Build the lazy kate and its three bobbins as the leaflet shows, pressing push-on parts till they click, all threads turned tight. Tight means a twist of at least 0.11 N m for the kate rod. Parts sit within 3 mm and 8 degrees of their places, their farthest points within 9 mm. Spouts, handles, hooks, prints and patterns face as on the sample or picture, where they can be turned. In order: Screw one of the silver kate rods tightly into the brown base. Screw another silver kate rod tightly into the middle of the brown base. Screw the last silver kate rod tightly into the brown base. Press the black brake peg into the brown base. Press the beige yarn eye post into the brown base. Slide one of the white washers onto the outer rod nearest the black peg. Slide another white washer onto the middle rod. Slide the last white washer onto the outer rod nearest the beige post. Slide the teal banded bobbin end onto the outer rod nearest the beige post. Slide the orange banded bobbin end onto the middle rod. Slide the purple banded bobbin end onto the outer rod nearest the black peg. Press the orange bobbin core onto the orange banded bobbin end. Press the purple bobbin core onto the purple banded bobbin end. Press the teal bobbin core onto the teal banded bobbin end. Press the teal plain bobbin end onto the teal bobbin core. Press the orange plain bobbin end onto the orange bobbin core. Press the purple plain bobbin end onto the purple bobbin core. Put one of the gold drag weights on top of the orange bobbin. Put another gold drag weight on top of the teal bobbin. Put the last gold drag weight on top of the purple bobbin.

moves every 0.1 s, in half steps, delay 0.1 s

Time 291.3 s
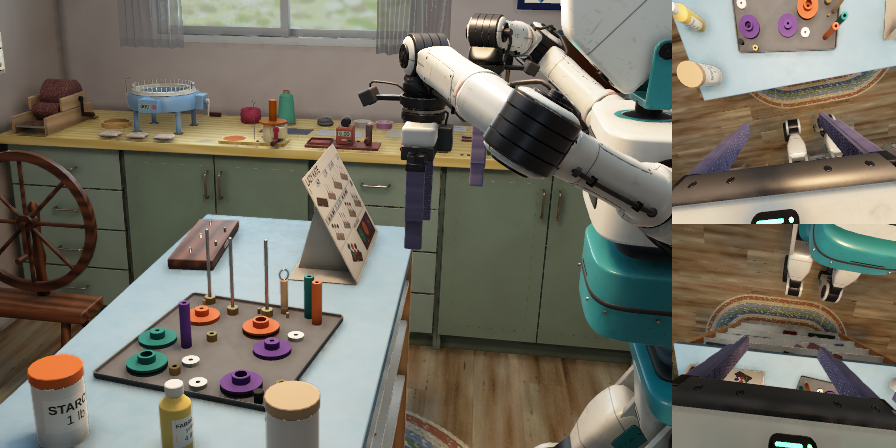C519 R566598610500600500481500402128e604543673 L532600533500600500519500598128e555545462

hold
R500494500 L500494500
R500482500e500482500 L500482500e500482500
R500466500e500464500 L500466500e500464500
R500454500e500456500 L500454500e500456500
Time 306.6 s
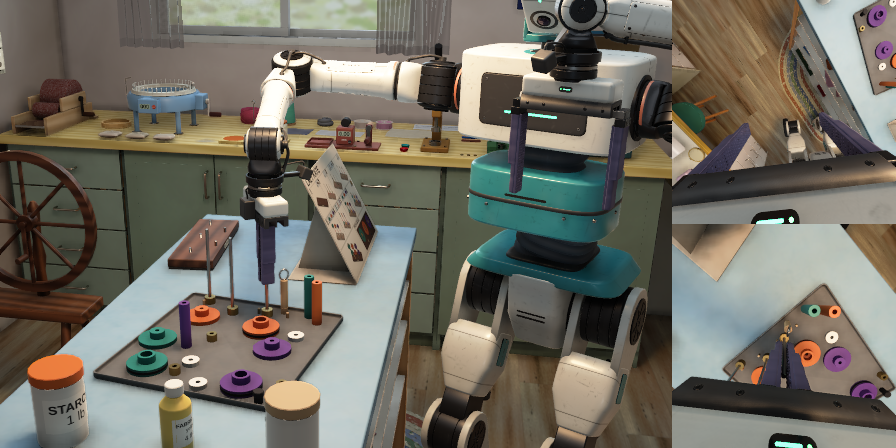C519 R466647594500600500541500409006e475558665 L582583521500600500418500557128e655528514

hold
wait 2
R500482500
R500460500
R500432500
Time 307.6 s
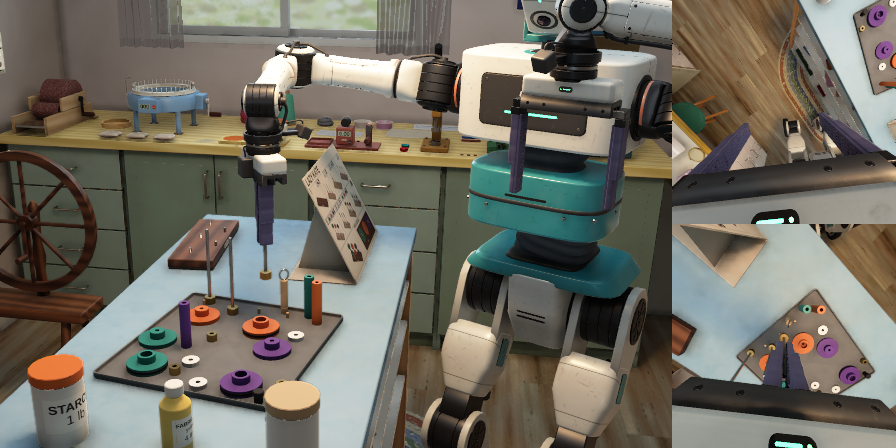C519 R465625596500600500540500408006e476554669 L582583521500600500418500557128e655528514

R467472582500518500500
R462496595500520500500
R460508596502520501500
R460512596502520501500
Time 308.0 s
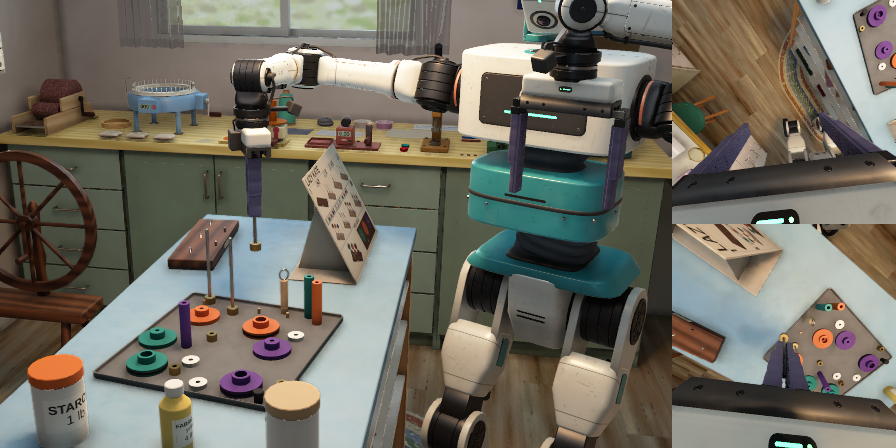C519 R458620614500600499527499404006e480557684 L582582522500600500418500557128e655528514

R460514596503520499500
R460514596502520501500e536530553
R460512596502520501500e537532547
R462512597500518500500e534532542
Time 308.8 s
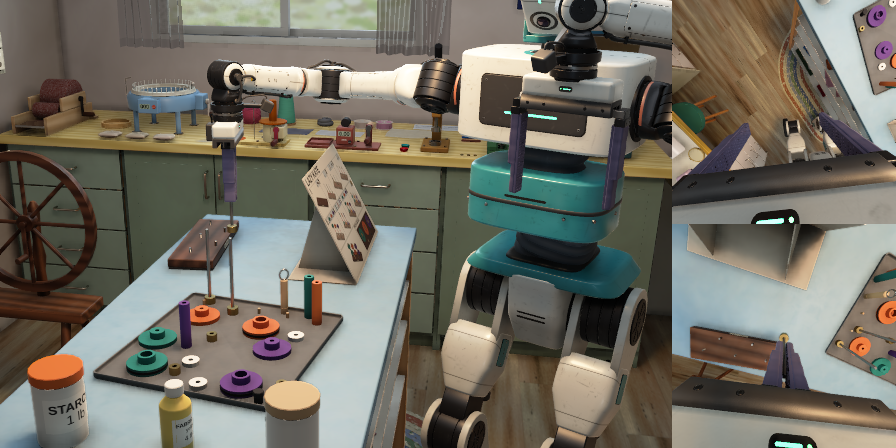C519 R440626657500600499497499400006e495570706 L582582522500600500418500557128e655528514

R460512596502520501500
R460512596502520501500e512514508
R460510596501520503500
R460512596501520503500
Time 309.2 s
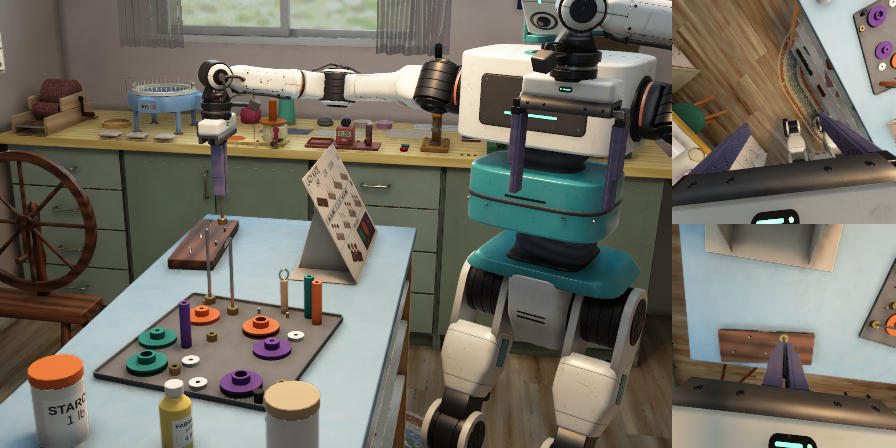C519 R431629679501600499481500402006e498572709 L582583521500600500418500557128e655528514

R460512596502520501500
R460510594502520501500
R459510592501520503500
R463508580501516503500
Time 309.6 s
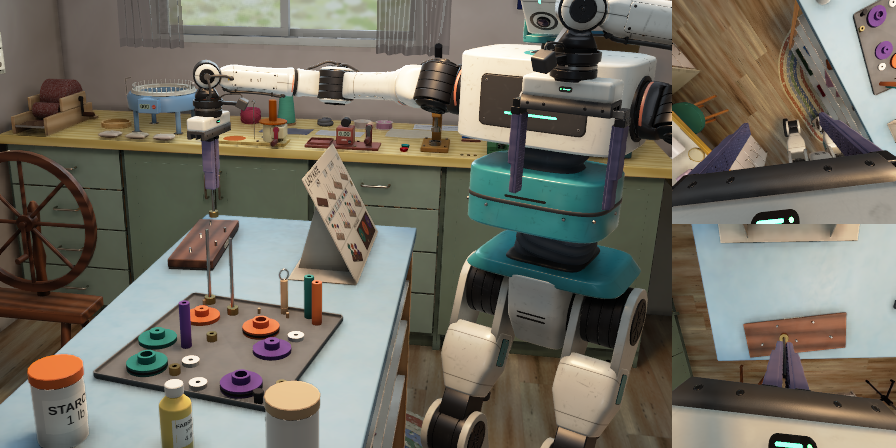C519 R423631700501600499466499406006e497570708 L582583521500600500418500557128e655528514

R470508566504514501500
R478506545504510501500
R484502528502506501500
R491500518
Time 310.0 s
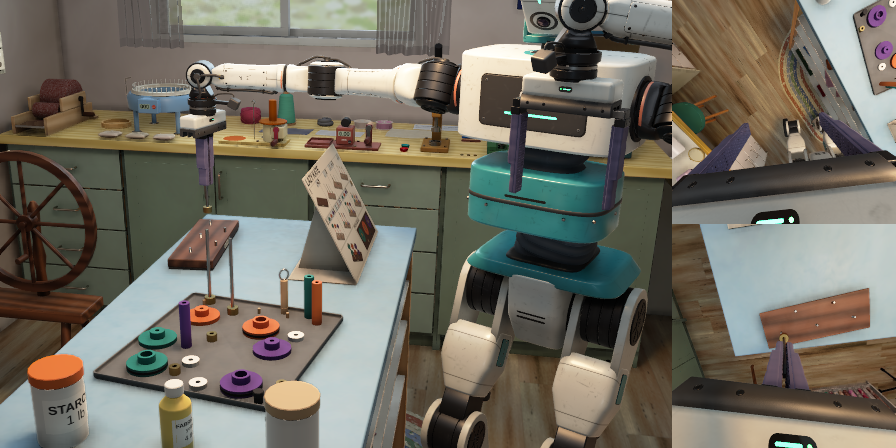C519 R417633714500600500457500410006e492567703 L582582521500600500418500557128e655528514

R494500511
hold
hold
R500498500500502500500
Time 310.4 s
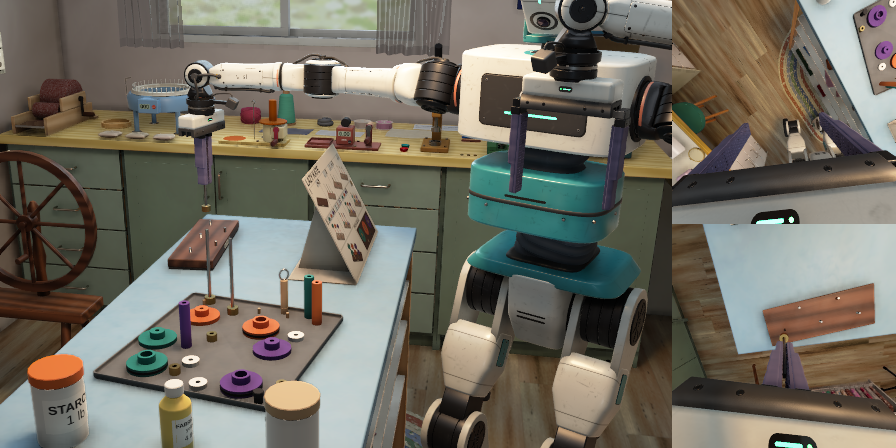C519 R416633716500600500457500410006e489565700 L582582521500600500418500557128e655528514

hold
hold
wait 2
R506508496
R511518493
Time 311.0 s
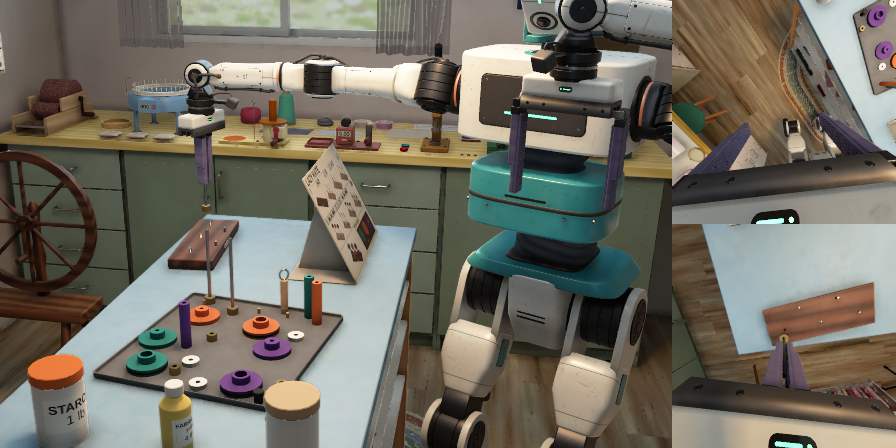C519 R416633716500600500456500410006e489565700 L582582521500600500418500557128e655528514

R512520496e519520517
R510518495
R506518496
R503516499
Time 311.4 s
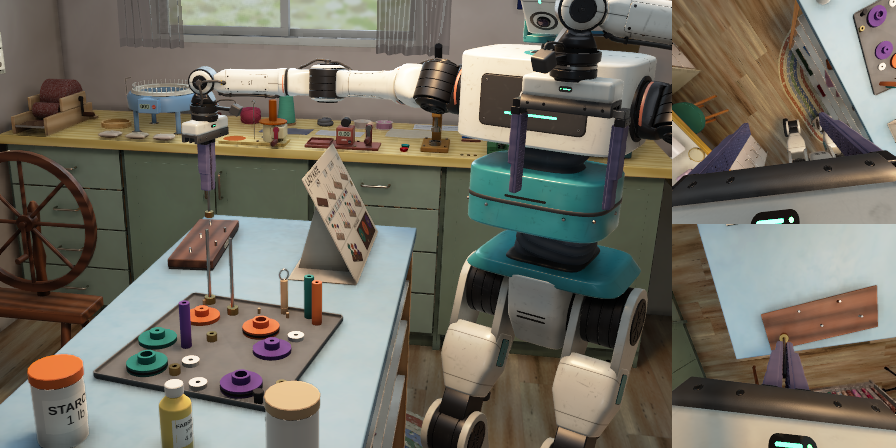C519 R418637714500600500456500410006e493569704 L582582522500600500418500557128e655528514

R500514500
R500512500
R500510500
R500508500
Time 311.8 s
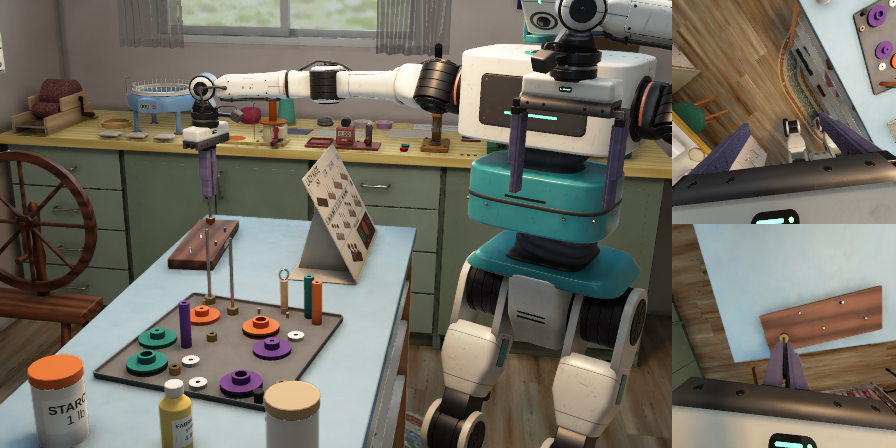C519 R418641714500600500456500410006e493569704 L582583521500600500418500557128e655528514

hold
hold
R500504500500544500500
R500504500500590500500
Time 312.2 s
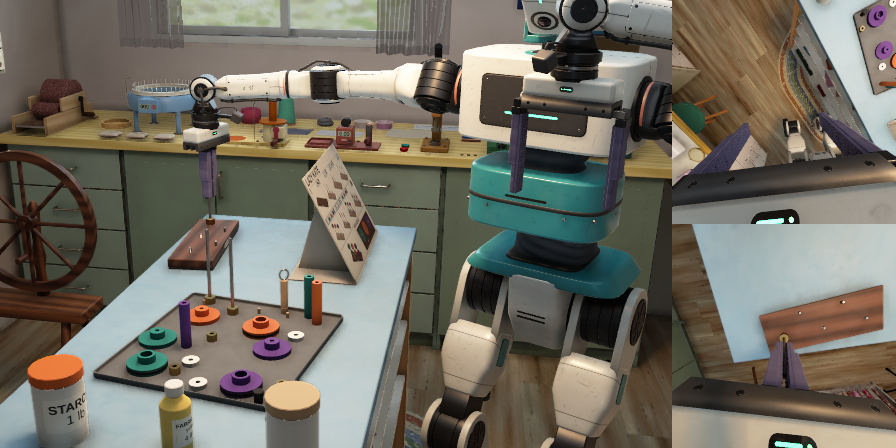C519 R418641714500600500456500410006e493569704 L582583521500600500418500557128e655528514

R500504500498604499500
R500504500498606499500e501506498
R501504498500606500500
R501504498500606500500
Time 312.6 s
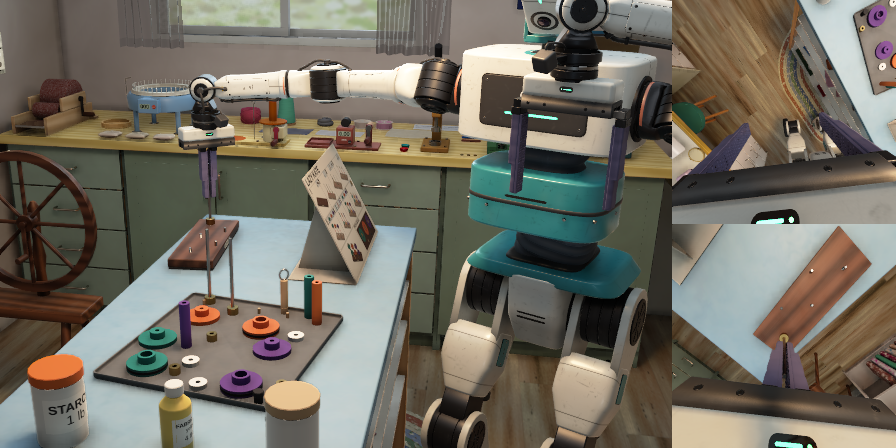C519 R418641714500600500407500463006e493569704 L582583521500600500418500557128e655528514

R500504500498606499500
R500504500498608499500
R501504498500608500500e502508501
R501504498500606500500
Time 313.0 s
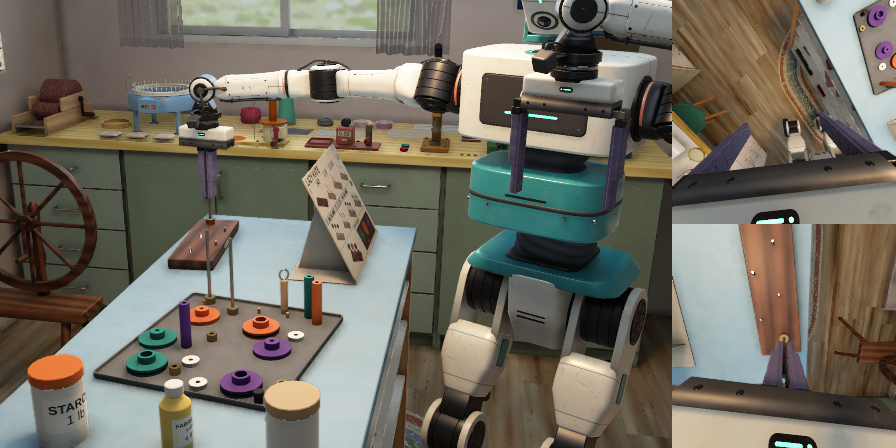C519 R418641714500600500409500542006e492568703 L582583521500600500418500557128e655528514

R500504500500606500500
R500504500500606500500
R500504500500606500500
R500504500500606500500e504506501
